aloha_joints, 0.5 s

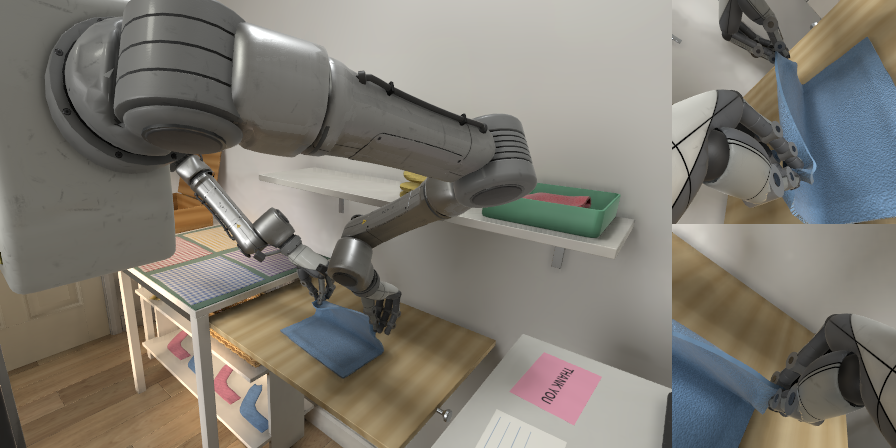R joints 73 35 -103 99 -155 64 -70, 584 -91 813, 7 0 -100, 100 -2 7, 0, tips 18 49 134, 27 57 137, 7 47 133, -12 51 132. L joints 59 50 -104 95 1 -10 51, 592 116 807, 25 -1 -97, -28 96 -8, 0, tips 18 -47 134, 28 -59 135, 6 -59 136, -12 -52 132. Torso joints 817. Base. Camera -69 -563 1299, 70 66 -29, 69 -72 2
[1.021, 0.868, -1.821, 1.661, 0.015, -0.172, 0.898, 0.00, 0.018, -0.047, 0.134, 0.028, -0.059, 0.135, 0.006, -0.059, 0.136, -0.012, -0.052, 0.132, 1.273, 0.613, -1.798, 1.719, -2.705, 1.116, -1.227, 0.00, 0.018, 0.049, 0.134, 0.027, 0.057, 0.137, 0.007, 0.047, 0.133, -0.012, 0.051, 0.132, 0.817, 0.000, 0.000, 0.000]

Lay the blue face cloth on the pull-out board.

[1.153, 0.823, -2.034, 1.606, 0.089, 0.021, 0.862, 0.00, 0.023, -0.083, 0.113, 0.020, -0.037, 0.124, 0.006, -0.045, 0.129, -0.012, -0.052, 0.132, 1.226, 0.583, -1.802, 1.738, -2.710, 1.166, -1.185, 0.00, 0.023, 0.087, 0.111, 0.019, 0.031, 0.124, 0.005, 0.041, 0.129, -0.012, 0.051, 0.132, 0.817, 0.000, 0.000, 0.000]
